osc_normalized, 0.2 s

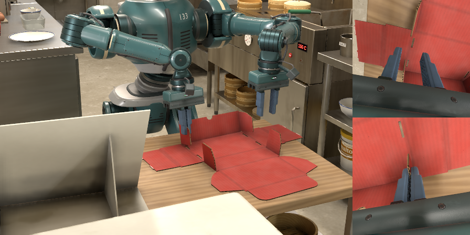R 494 -80 59, 17 2 -99, 10 -100 0, 2. L 562 144 113, -2 0 -100, 10 -99 0, 33. Base. Camera 1891 -652 680, -87 34 -36, 36 93 0

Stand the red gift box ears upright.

[0.045, 0.005, -0.025, -0.012, 0.187, 0.002, 0.99, 0.223, 0.023, -0.030, -0.004, 0.011, -0.013, 0.34, 0.000, 0.000, 0.000]
